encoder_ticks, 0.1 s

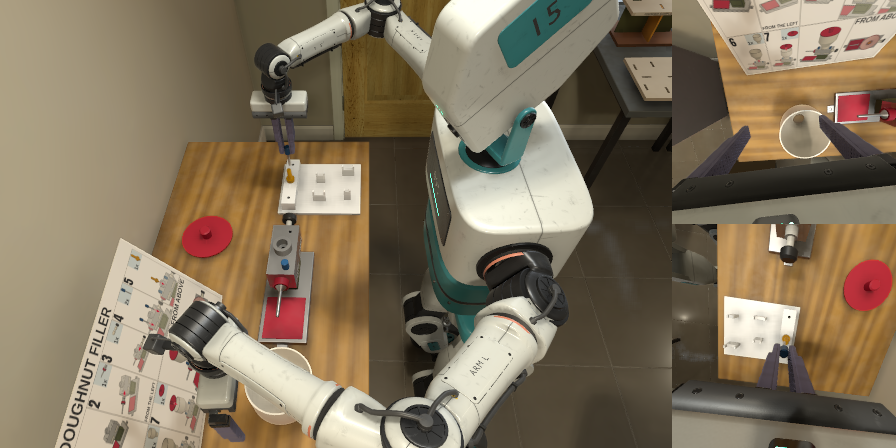R joints 109 62 -106 101 -82 90 -48, 455 -341 999, 0 -1 -100, 100 -8 0, 15. L joints 119 46 -118 86 -70 86 -145, 510 299 1038, 0 0 -100, 0 -100 0, 128. Torso joints 382. Base. Camera 318 564 1864, 2 -60 -80, -100 3 -4
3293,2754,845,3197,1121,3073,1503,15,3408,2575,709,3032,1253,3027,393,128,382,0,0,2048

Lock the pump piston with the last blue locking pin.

3306,2689,852,3223,1150,3067,1590,0,3409,2575,709,3030,1254,3028,392,128,380,0,0,2048
